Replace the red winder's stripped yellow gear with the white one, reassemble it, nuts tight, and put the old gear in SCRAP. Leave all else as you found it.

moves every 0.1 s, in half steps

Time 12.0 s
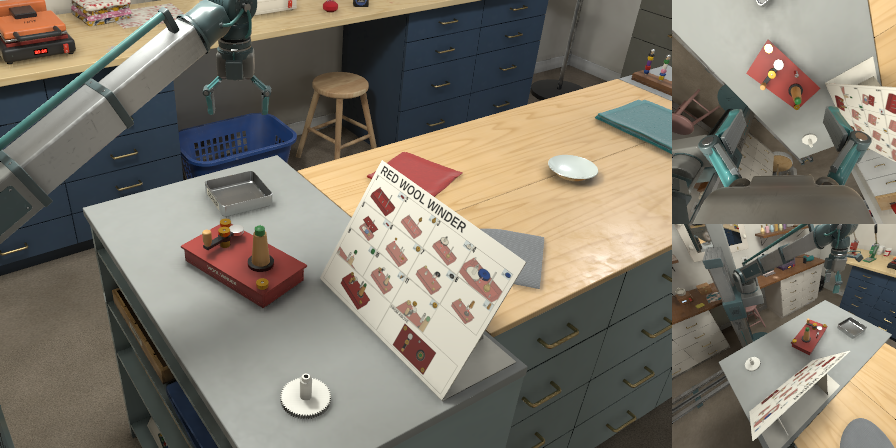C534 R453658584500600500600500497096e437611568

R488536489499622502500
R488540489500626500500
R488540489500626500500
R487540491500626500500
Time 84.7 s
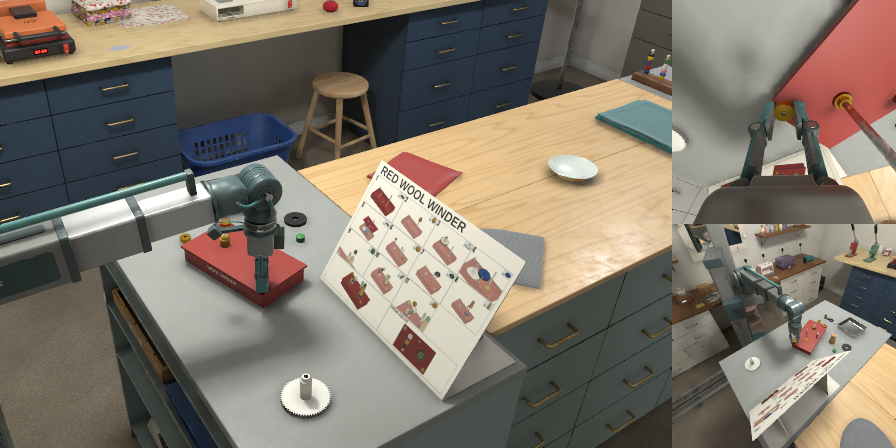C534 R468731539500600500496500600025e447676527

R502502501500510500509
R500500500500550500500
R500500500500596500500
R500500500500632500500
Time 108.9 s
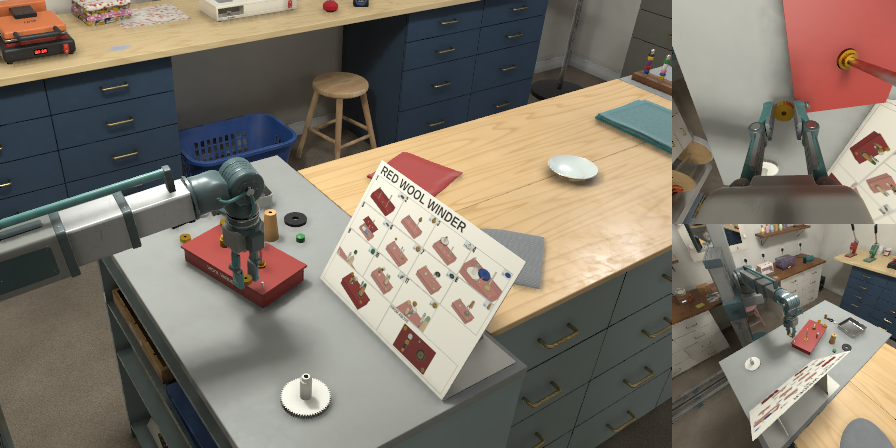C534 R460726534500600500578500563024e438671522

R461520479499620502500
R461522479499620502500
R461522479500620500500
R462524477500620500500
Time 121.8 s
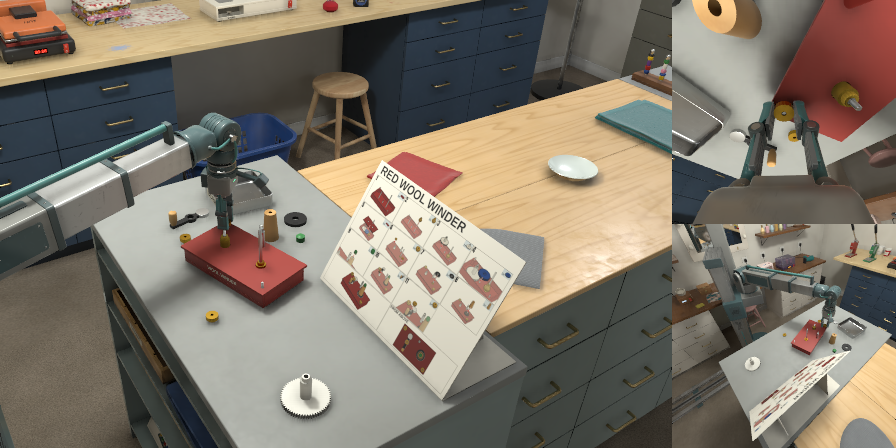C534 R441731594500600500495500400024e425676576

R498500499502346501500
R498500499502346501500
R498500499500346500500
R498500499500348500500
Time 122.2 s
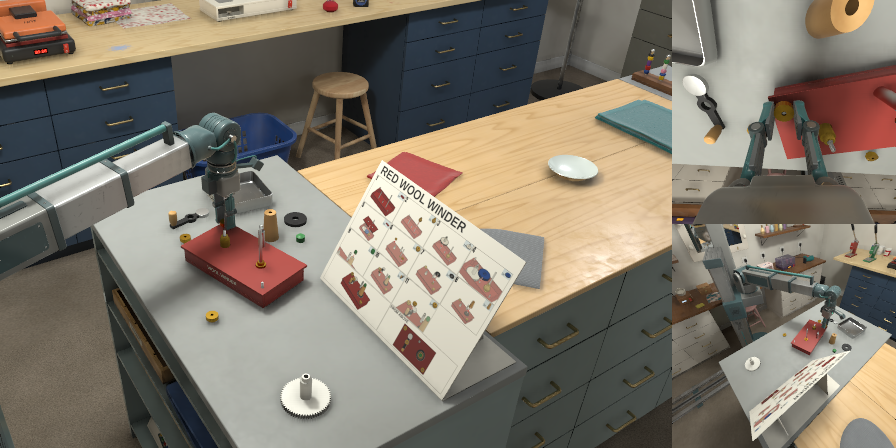C534 R441731594500600500574500433024e425675576

R498500499500348500500
R498500499500346500500
R498500499500346500500
R498500499500346500500
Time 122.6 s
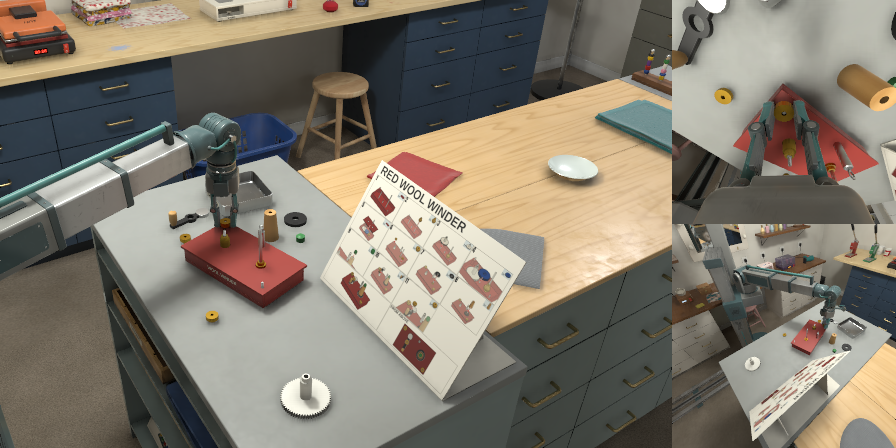C534 R441731595500600500599500515024e425675576

R500500500500346500500
R500500500500346500500
R500500500500346500500
R500500500500346500500
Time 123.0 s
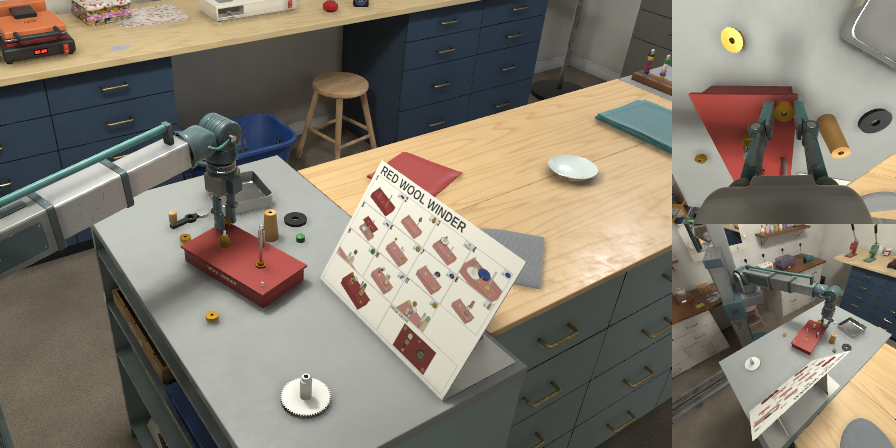C534 R441731594500600500550500587024e425675576

R500500500500346500500
R500500500500354500500
R500500500500396500500
R500500500500444500500
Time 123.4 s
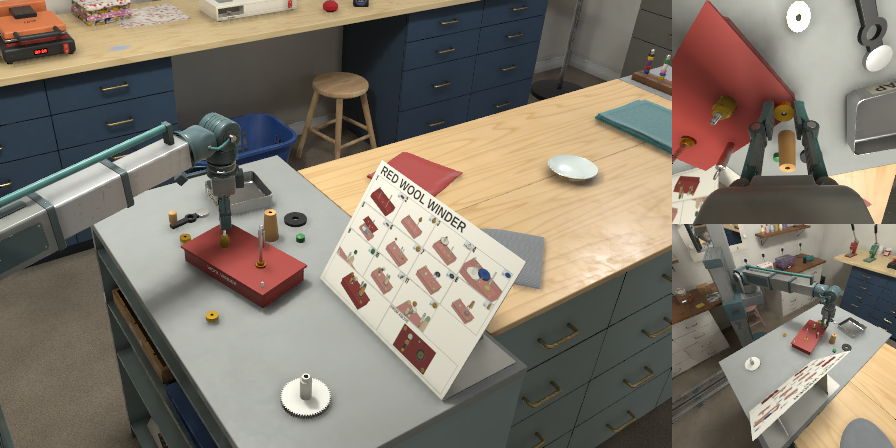C534 R441731594500600500471500596024e425675576

hold
hold
hold
hold
R500500500500500500510
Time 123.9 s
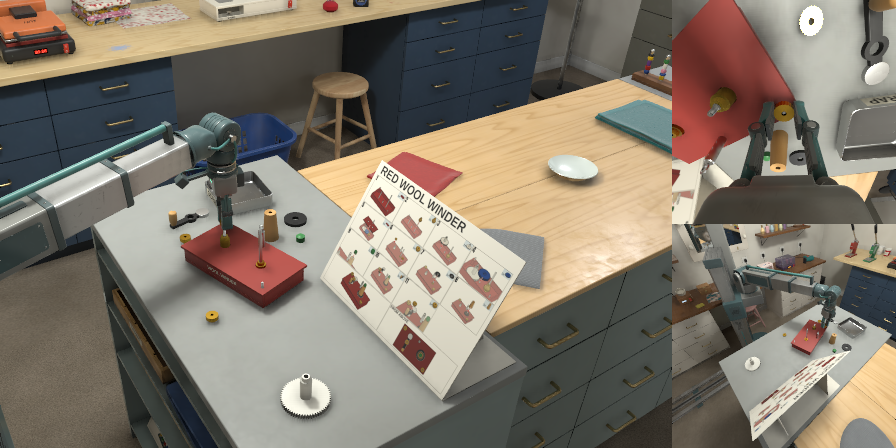C534 R441731594500600500463500593024e425675576

R500500500500510500500
R500500500500550500500
R500500500500596500500
R500500500500632500500
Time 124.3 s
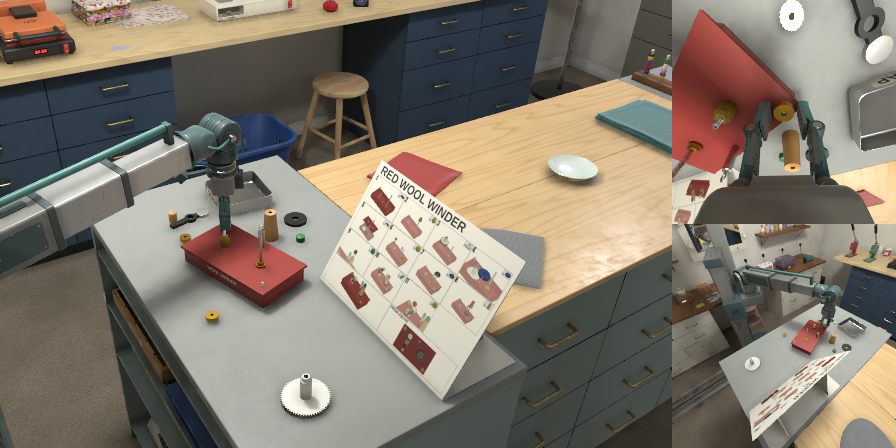C534 R441731594500600500495500600034e425675576

R500500500500648500500
R500500500500652500500
R500500500500654500500
R500500500500654500500
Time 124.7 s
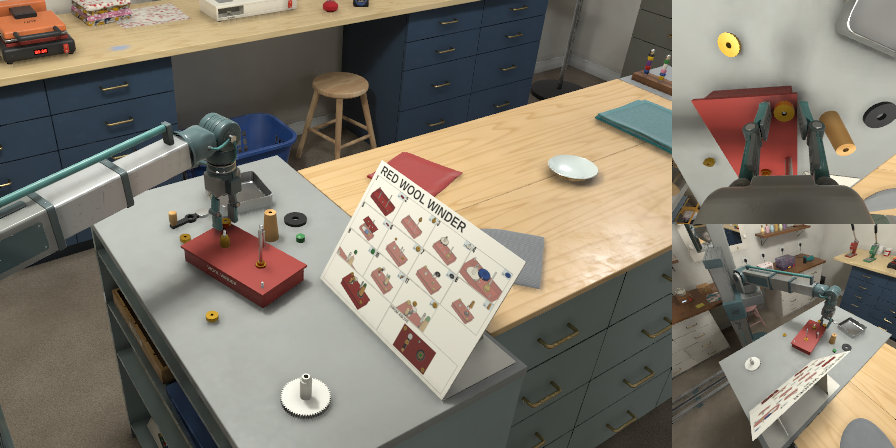C534 R441731594500600500574500568034e425675576

R500500500500654500500
R500500500500652500500
R500500500500652500500
R500500500500654500500
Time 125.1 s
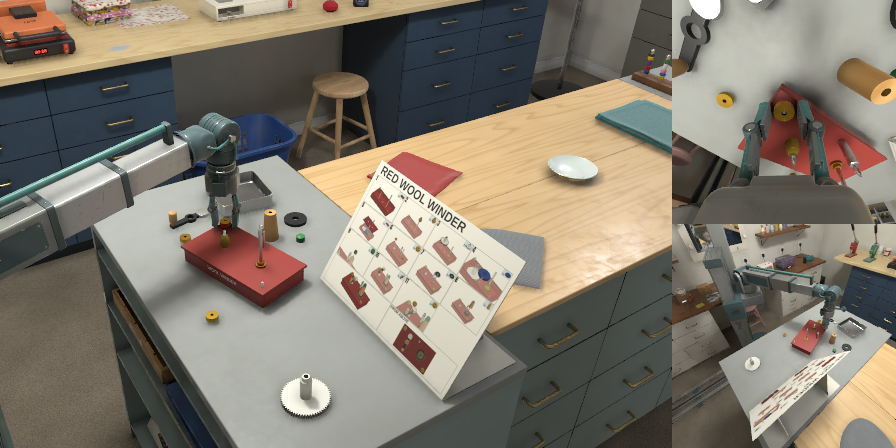C534 R441731594500600500599500486034e425675576

R500500500500654500500
R500500500500654500500
R500500500500654500500
R500500500500654500500
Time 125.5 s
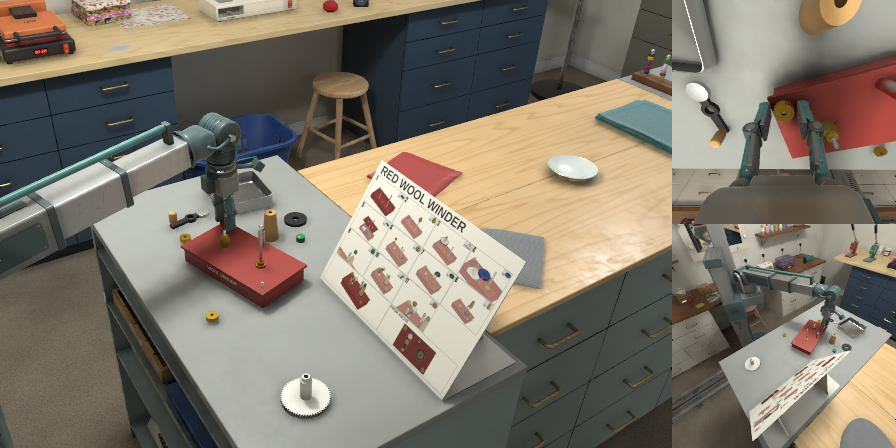C534 R441731594500600500551500414034e425675576

R500500500500654500500
R500500500500652500500
R500500500502652501500
R500500500502652501500
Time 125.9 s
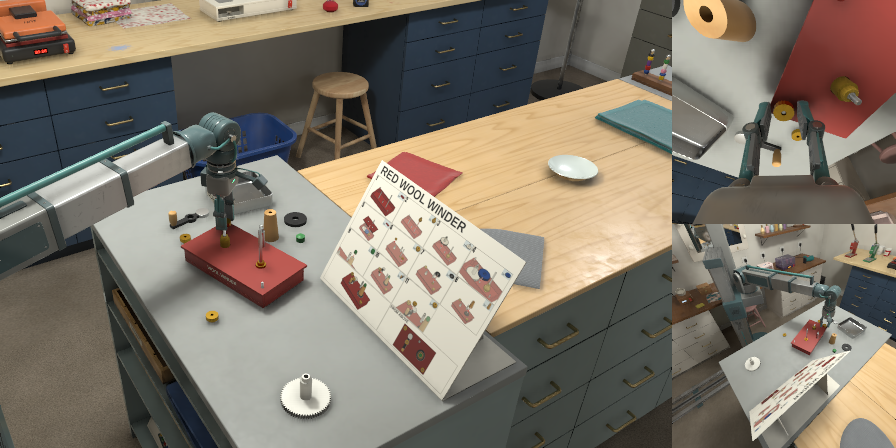C534 R441731594500600500466500406034e425675576

R500500500500654500500
R500500500500654500500
R500500500500654500500
R500500500500654500500
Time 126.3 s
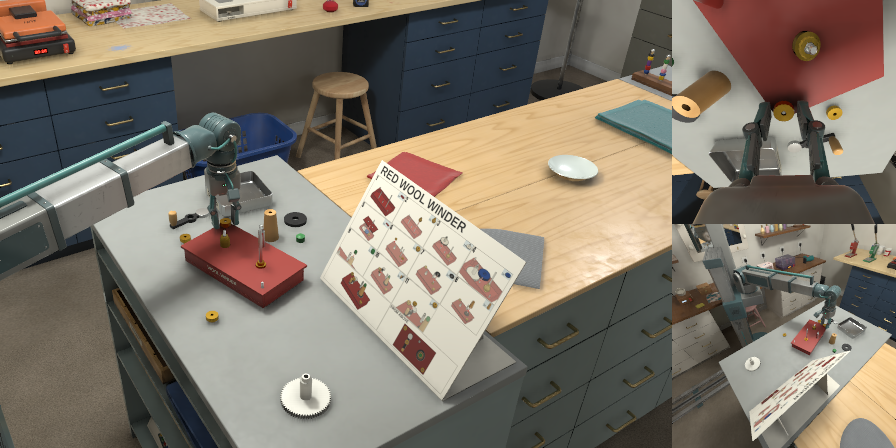C534 R441731594500600500405500468034e425675576

R500500500500646500480
R500500500500604500500
R500500500500546500500
R500500500500470500500
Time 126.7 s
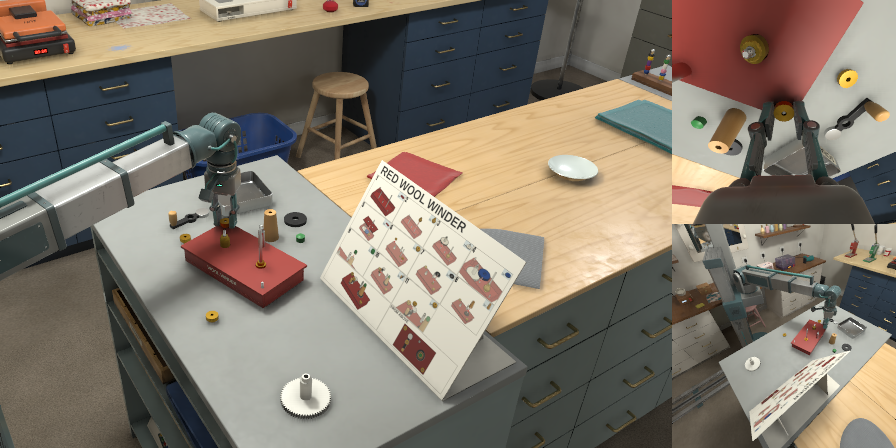C534 R441731594500600500402500521025e425675576

R500500500500408500500
R500500500500368500500
R500500500500352500500
R500500500500348500500
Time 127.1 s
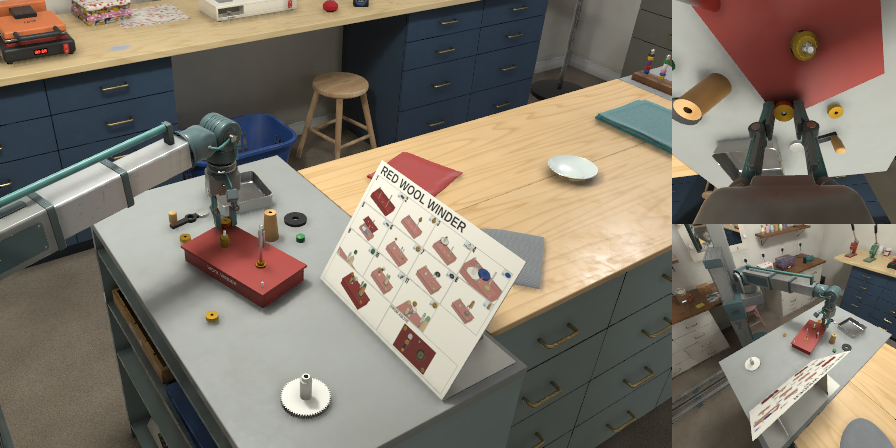C534 R441731594500600500413500451024e425675576

R500500500500346500500
R500500500500346500500
R500500500500346500500
R500500500500346500500
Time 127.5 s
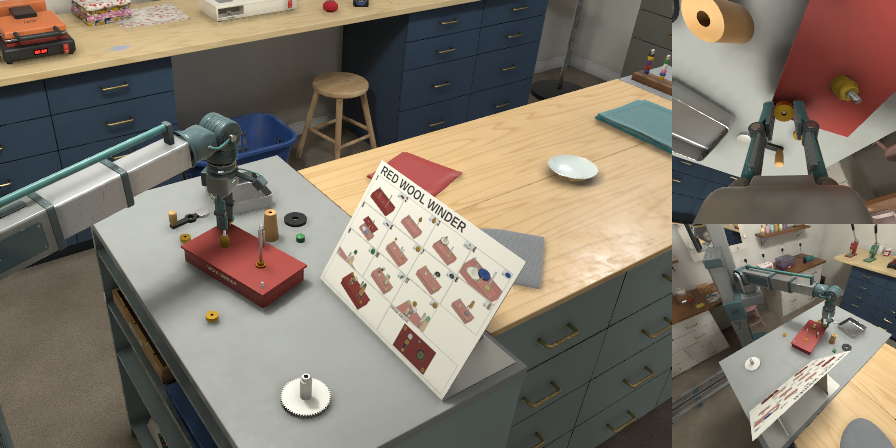C534 R441731594500600500484500401024e425675576

R498500499500346500500
R498500499500346500500
R498500499500348500500
R498500499500348500500
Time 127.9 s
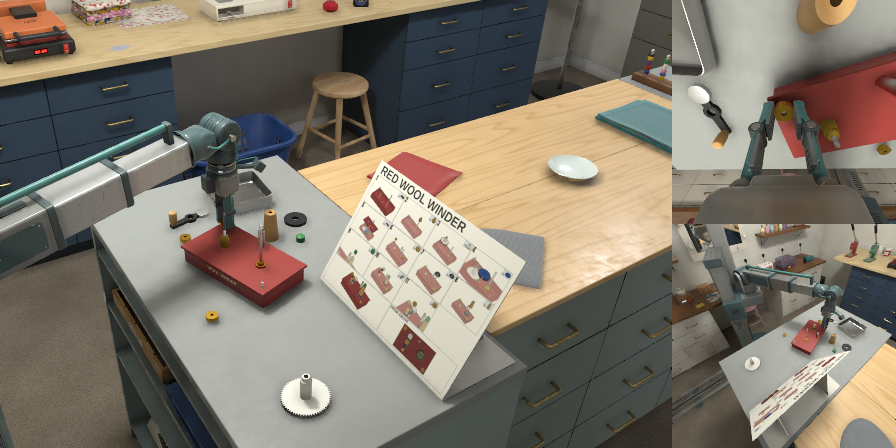C534 R441731594500600500566500425024e425675576

R498500499500346500500
R498500499500346500500
R498500499500346500500
R498500499500346500500
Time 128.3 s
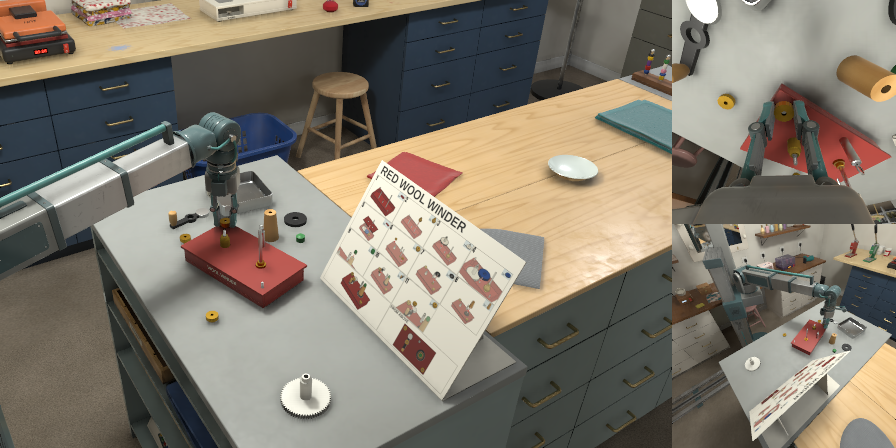C534 R441731595500600500600500504024e425675576

R500500500500346500500
R500500500500346500500
R500500500500346500500
R500500500500346500500
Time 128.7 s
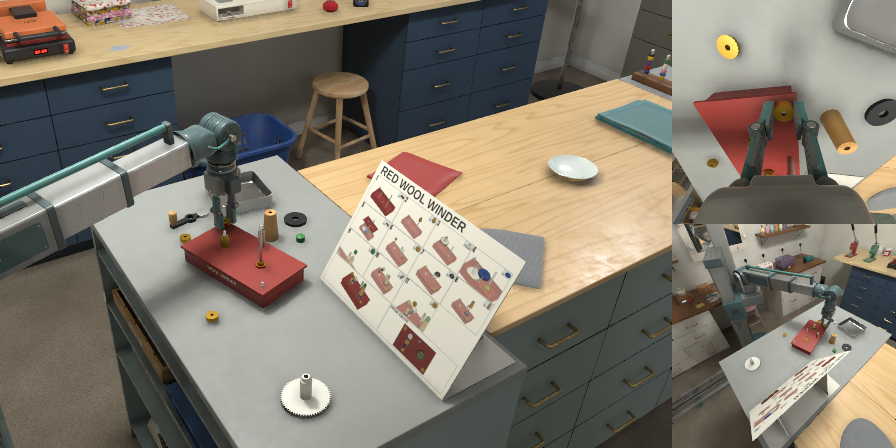C534 R441731594500600500559500580024e425675576

R500500500500346500500
R500500500500346500500
R500500500500354500500
R500500500500396500500
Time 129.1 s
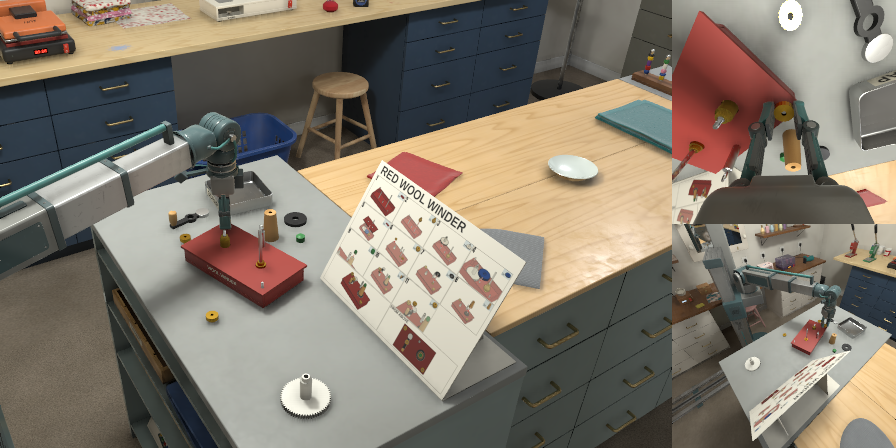C534 R441730594500600500477500597024e425675576

R500500500500444500500
hold
hold
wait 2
R500500500500500500510
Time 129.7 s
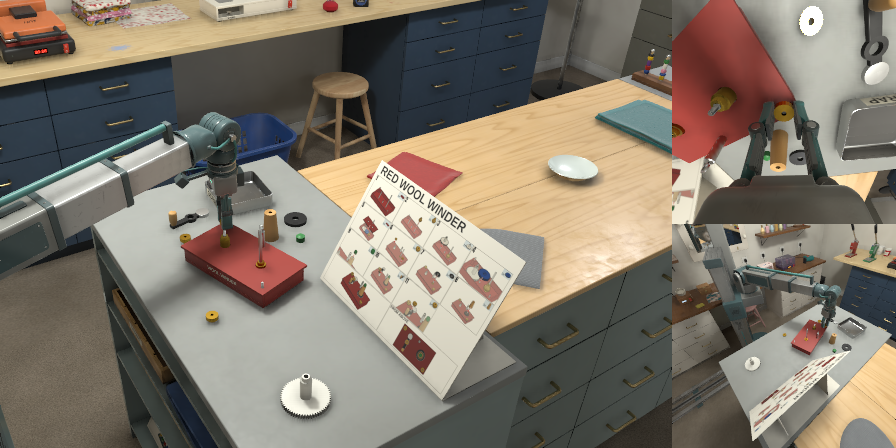C534 R441730594500600500463500593024e425675576

R500500500500510500500
R500500500500550500500
R500500500500596500500
R500500500500632500500
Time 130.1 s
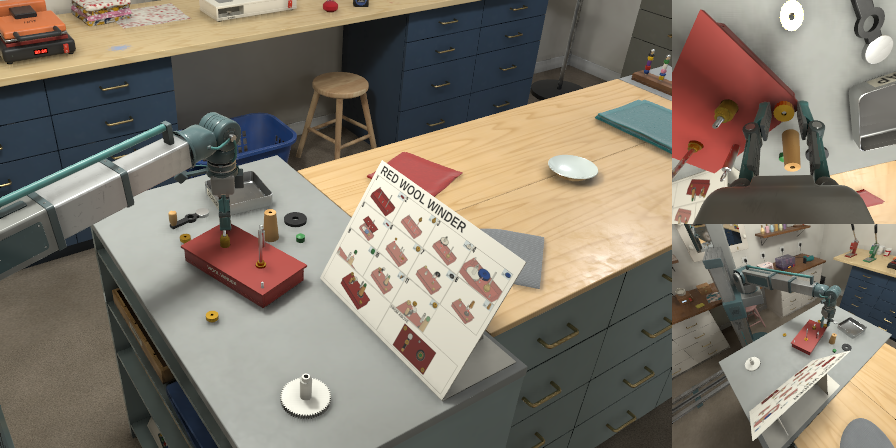C534 R441730594500600500495500600034e425675576

R500500500500648500500
R500500500500652500500
R500500500500654500500
R500500500500654500500
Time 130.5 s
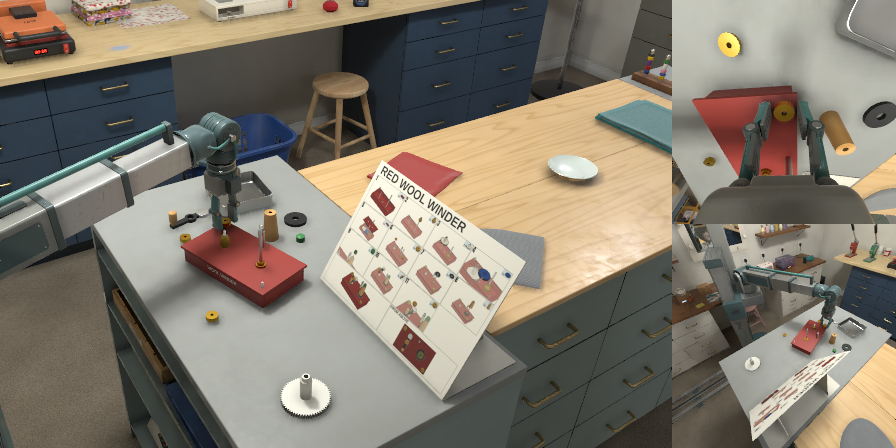C534 R441730594500600500574500568034e425675576

R500500500500654500500
R500500500500652500500
R500500500500652500500
R500500500500654500500
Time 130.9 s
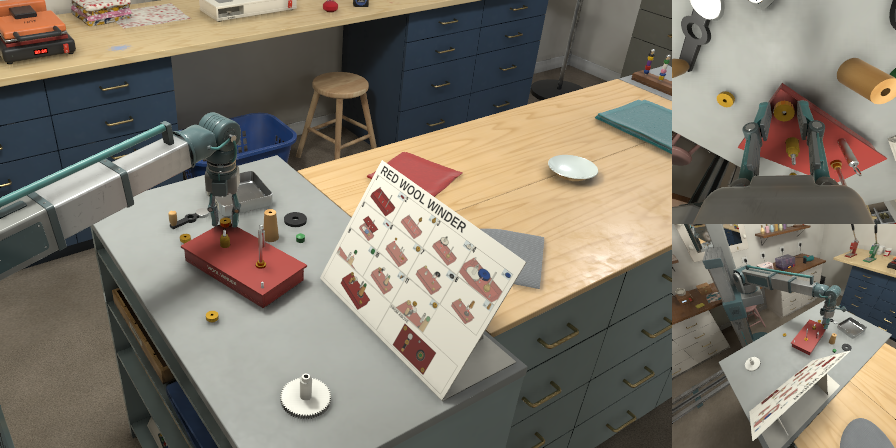C534 R441730594500600500599500486034e425675576

R500500500500654500500
R500500500500654500500
R500500500500654500500
R500500500500654500500
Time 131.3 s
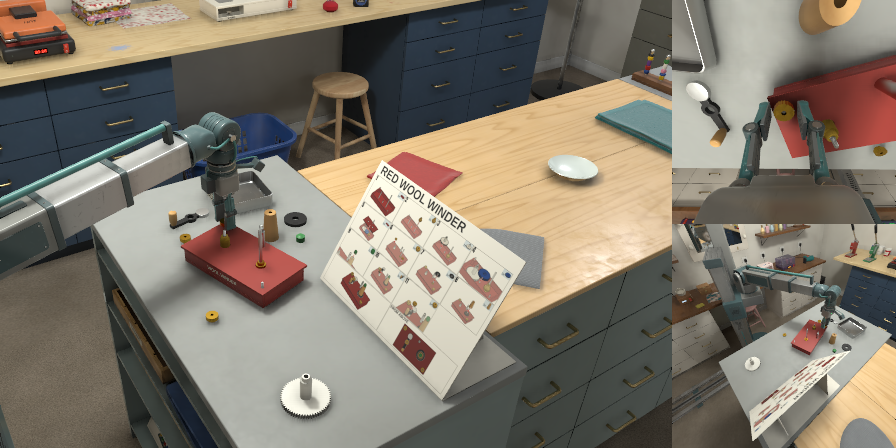C534 R441730594500600500551500414034e425675576

R500500500500654500500
R500500500500652500500
R500500500500652500500
R500500500500652500500
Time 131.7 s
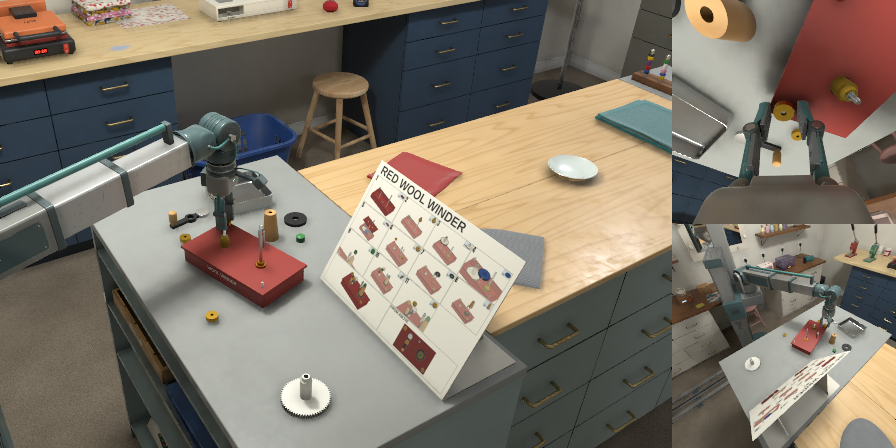C534 R441730594500600500466500406034e425675576

R500500500500654500500
R500500500500654500500
R500500500500654500500
R500500500500654500500
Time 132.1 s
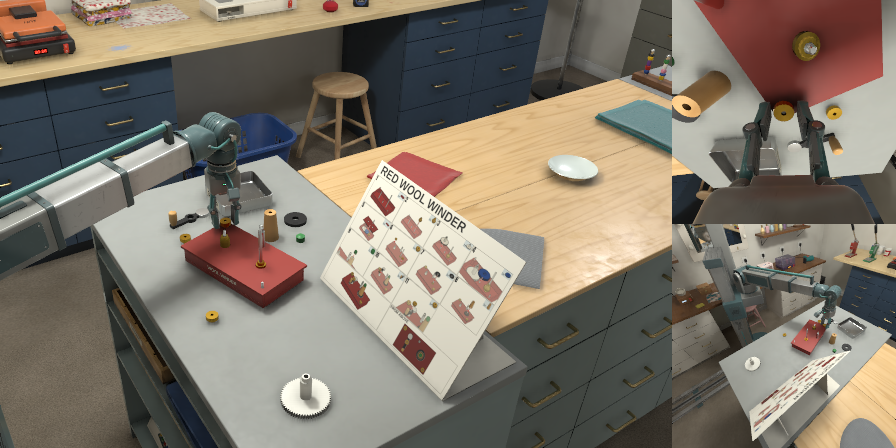C534 R441730594500600500405500468034e425675576

R500500500500646500481
R500500500500604500500
R500500500500546500500
R500500500501470498500
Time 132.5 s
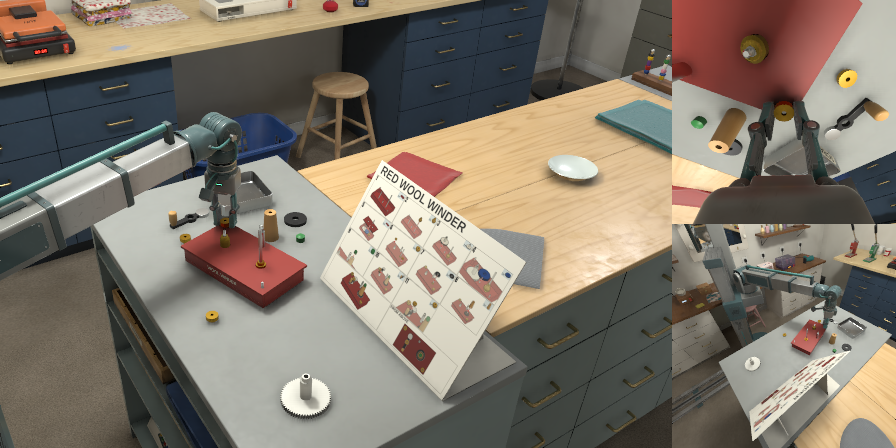C534 R441730594500600500402500521025e425675576

R500500500501408498500
R500500500500368500500
R500500500500352500500
R500500500500348500500
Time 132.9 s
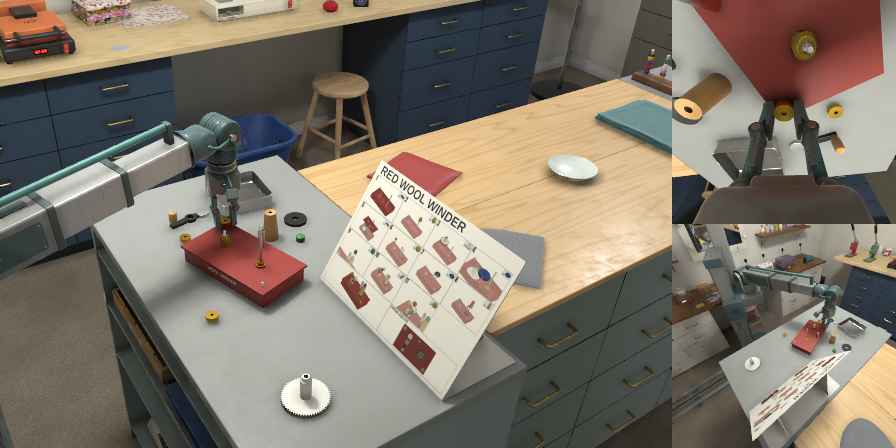C534 R441730594500600500413500451024e425675576

R500500500500346500500
R500500500500346500500
R500500500500346500500
R500500500500346500500
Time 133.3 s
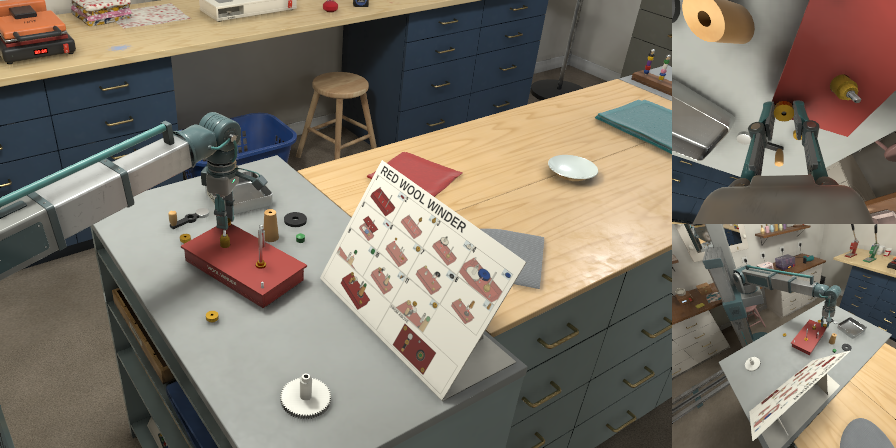C534 R441730594500600500484500401024e425675576

R498500499500346500500
R498500499500346500500
R498500499500348500500
R498500499500348500500
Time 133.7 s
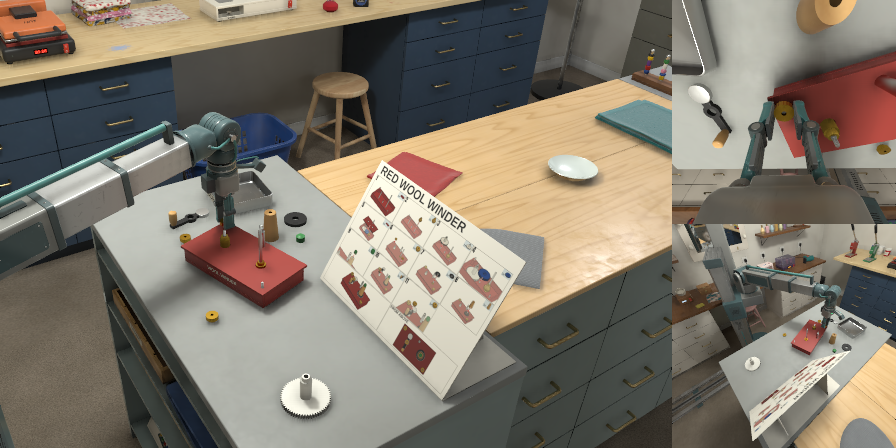C534 R441730594500600500566500425024e425675576

R498500499500346500500
R498500499500346500500
R498500499500346500500
R498500499500346500500
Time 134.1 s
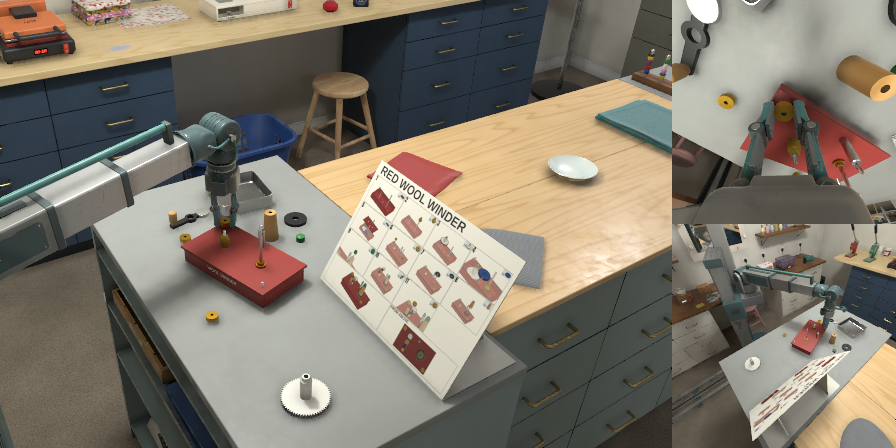C534 R441730594500600500600500504024e425675576

R500500500500346500500
R500500500500346500500
R500500500500346500500
R500500500500346500500
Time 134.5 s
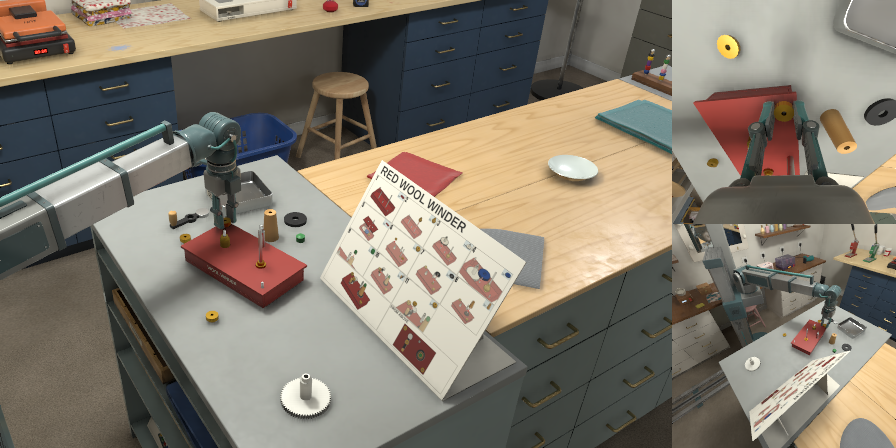C534 R441730594500600500559500580024e425675576

R500500500500346500500
R500500500500346500500
R500500500500354500500
R500500500500396500500
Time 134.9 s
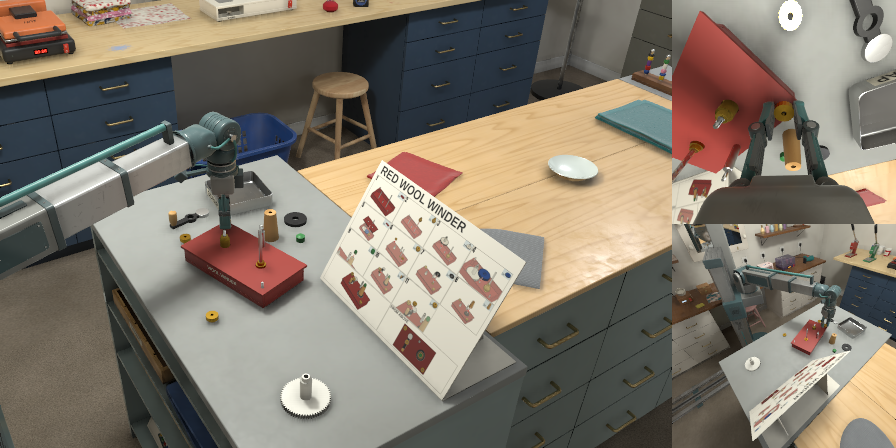C534 R441730594500600500477500597024e425675576

R500500500500444500500
hold
hold
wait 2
R500500500500500500510
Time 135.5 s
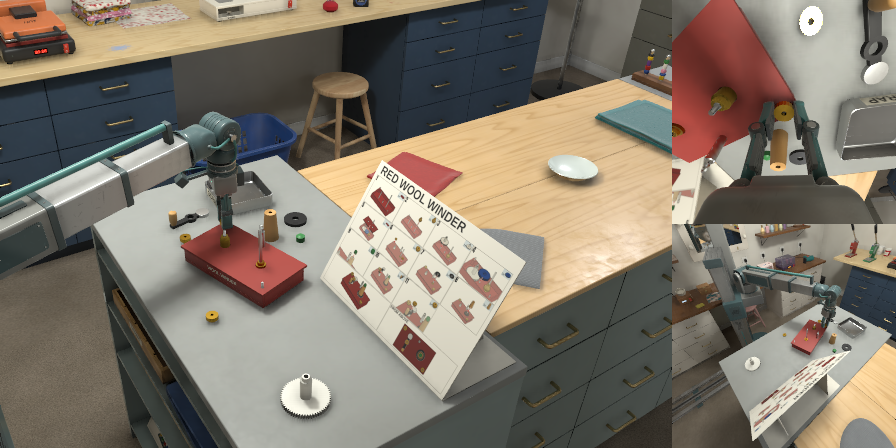C534 R441730594500600500463500593024e425675576

R500500500500510500500
R500500500500550500500
R500500500500596500500
R500500500500632500500
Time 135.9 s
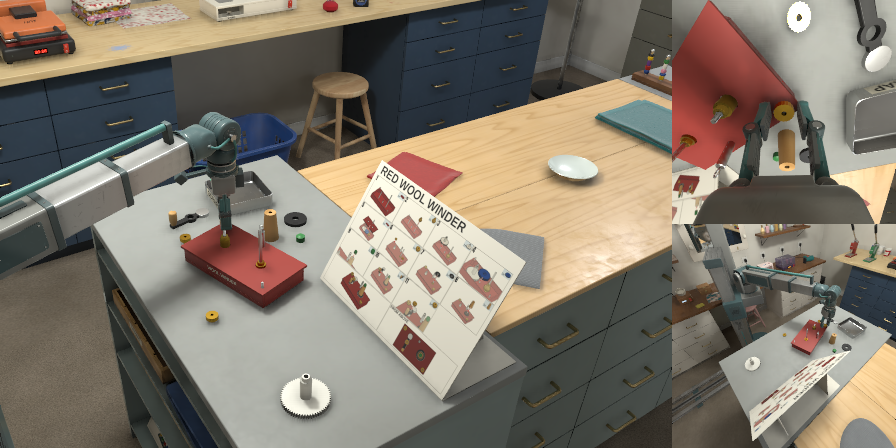C534 R441730594500600500485500599034e425675576

R500500500500648500500
R500500500500652500500
R500500500500654500500
R500500500500654500500
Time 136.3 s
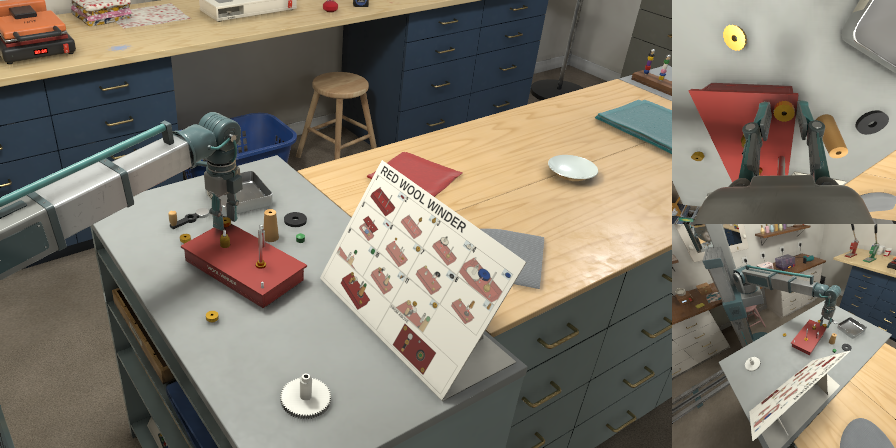C534 R441730594500600500566500576034e425675576

R500500500500654500500
R500500500500652500500
R500500500500652500500
R500500500500654500500
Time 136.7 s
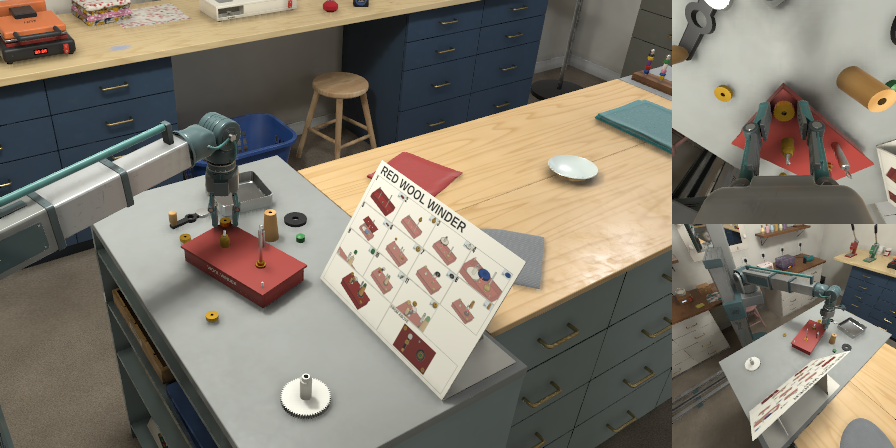C534 R441730594500600500600500497034e425675576

R500500500500654500500
R500500500500654500500
R500500500500654500500
R500500500500654500500
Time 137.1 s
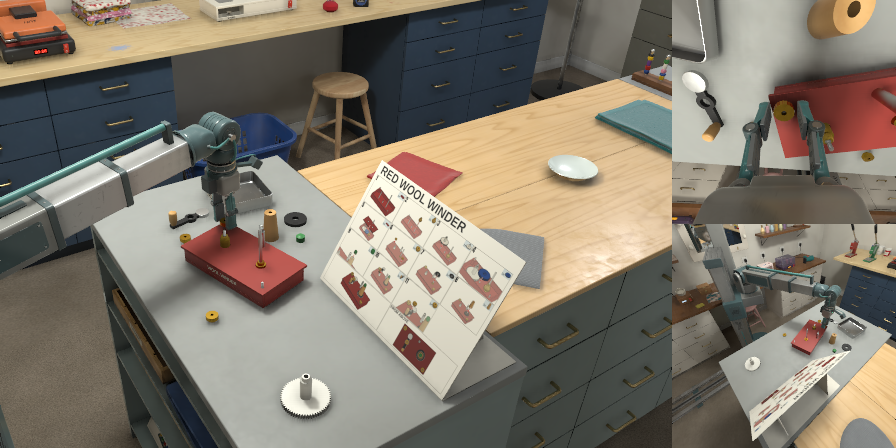C534 R441730594500600500560500420034e425675576

R500500500500654500500
R500500500500652500500
R500500500500652500500
R500500500500654500500
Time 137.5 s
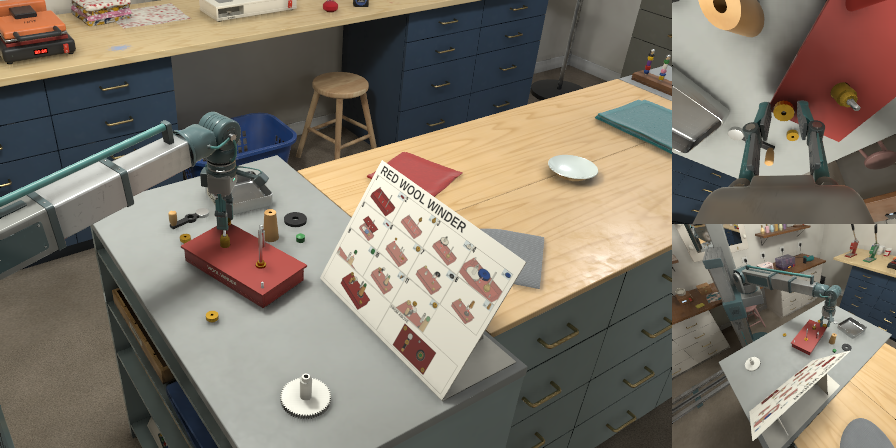C534 R441730594500600499476500403034e425675576

R500500500500654500500
R500500500500654500500
R500500500500654500500
R500500500501654498500
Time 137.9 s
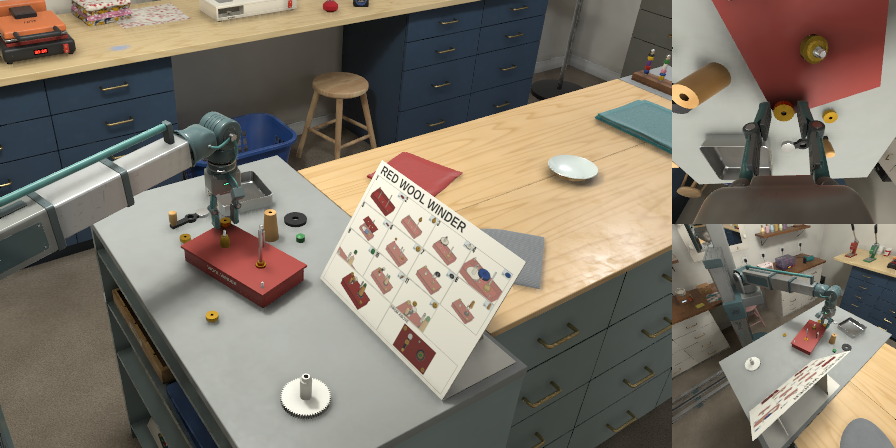C534 R441730594500600499409499458034e425675576

R500500500501644498481
R500500500500602500500
R500500500500546500500
R500500500500470500500
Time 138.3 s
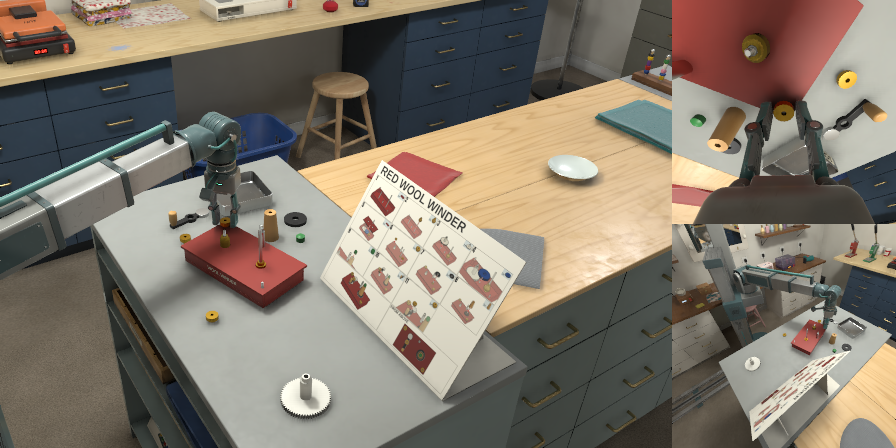C534 R441730594500600500402500521026e425675576

R500500500500410500500
R500500500500370500500
R500500500500352500500
R500500500500348500500
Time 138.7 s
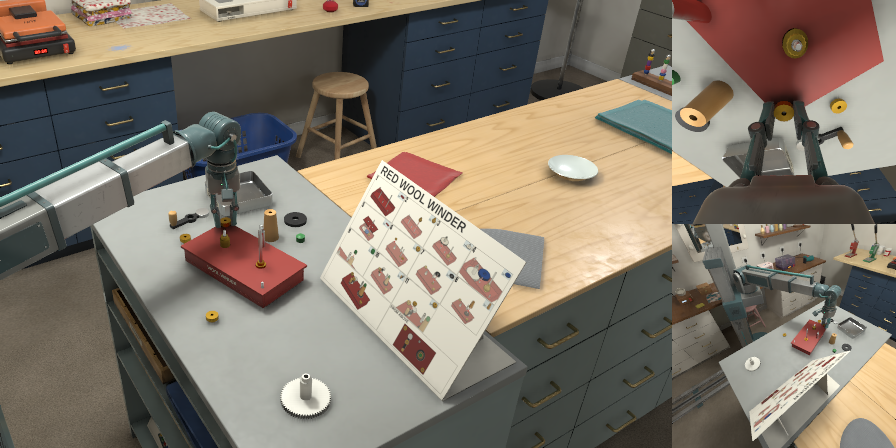C534 R441730594500600500408500461024e425675576

R500500500500346500500
R500500500500346500500
R500500500500346500500
R500500500500346500500
